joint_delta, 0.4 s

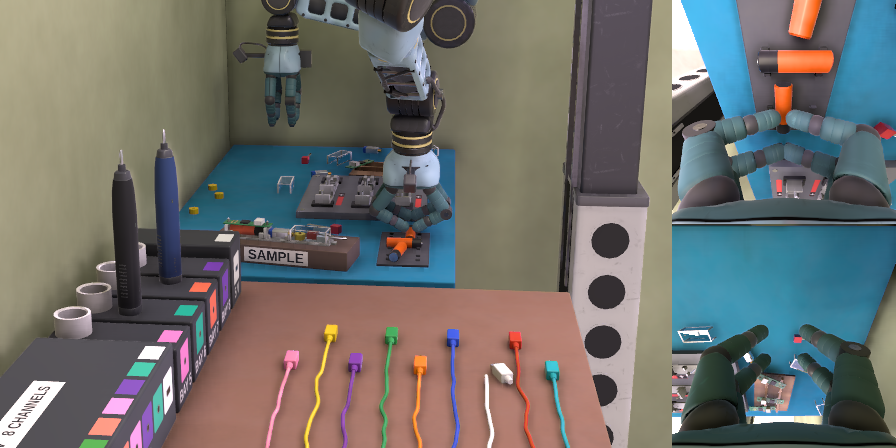R joints 8 2 3 94 1 -102 87, 441 -267 97, 0 -1 -100, 0 -100 1, 31, tips 18 -24 131, 19 24 131, -19 24 131, -19 -23 131. L joints 50 48 -122 118 -154 52 98, 194 144 9, 0 -14 -99, 100 -1 0, 4, tips 19 9 109, 19 -11 109, -19 -5 107, -19 5 107. Torso joints 906. Base. Camera 160 1763 526, 9 -95 -30, -100 -9 0

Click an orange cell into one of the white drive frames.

R500500500500500499500499i500500500m500500499r500500500 L529499525582536578509497t500492494i500513490m500508494r500492493
